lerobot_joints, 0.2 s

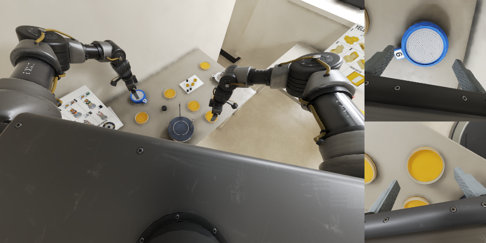R joints 79 10 -118 84 -59 -8 74, 499 -110 74, 0 0 -100, -100 0 0, 102. L joints 80 41 -118 69 -54 4 67, 552 428 79, 0 0 -100, 81 58 0, 110. Torso joints 881. Base. Camera 108 12 753, 39 8 -92, 20 -98 0
{"right_j1.pos": 79.0, "right_j2.pos": 10.5, "right_j3.pos": -117.7, "right_j4.pos": 83.6, "right_j5.pos": -59.2, "right_j6.pos": -7.7, "right_j7.pos": 73.7, "right_grip.pos": 93, "left_j1.pos": 79.5, "left_j2.pos": 40.9, "left_j3.pos": -118.0, "left_j4.pos": 69.3, "left_j5.pos": -54.4, "left_j6.pos": 3.9, "left_j7.pos": 67.3, "left_grip.pos": 100, "t1.pos": 881.1, "forward.pos": 0.0, "left.pos": 0.0, "turn_left.pos": 0.0}

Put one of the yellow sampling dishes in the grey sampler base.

{"right_j1.pos": 75.8, "right_j2.pos": 9.0, "right_j3.pos": -118.8, "right_j4.pos": 78.8, "right_j5.pos": -56.9, "right_j6.pos": -8.1, "right_j7.pos": 71.0, "right_grip.pos": 93, "left_j1.pos": 79.5, "left_j2.pos": 40.9, "left_j3.pos": -118.0, "left_j4.pos": 69.3, "left_j5.pos": -54.5, "left_j6.pos": 3.9, "left_j7.pos": 67.3, "left_grip.pos": 100, "t1.pos": 881.0, "forward.pos": 0.0, "left.pos": 0.0, "turn_left.pos": 0.0}
